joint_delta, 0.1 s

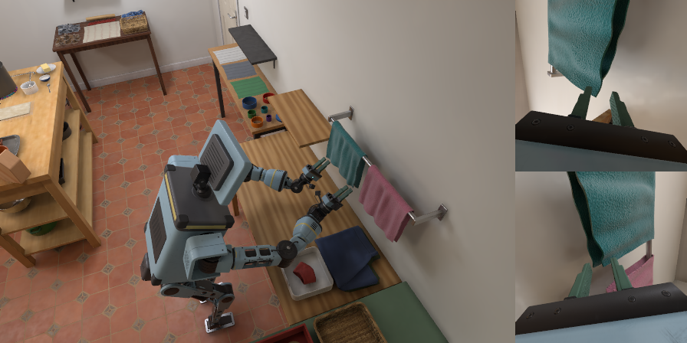R joints 100 12 -85 53 -70 -63 43, 789 -119 1090, 77 -1 64, -64 1 77, 35. L joints 94 9 -75 50 -81 -59 43, 787 104 1078, 76 0 65, 65 0 -76, 34. Torso joints 388. Base. Camera 81 -964 2349, 20 65 -73, 94 -33 -4

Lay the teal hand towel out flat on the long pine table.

R510495505490504513500500 L512494504487504513501500 B500500500
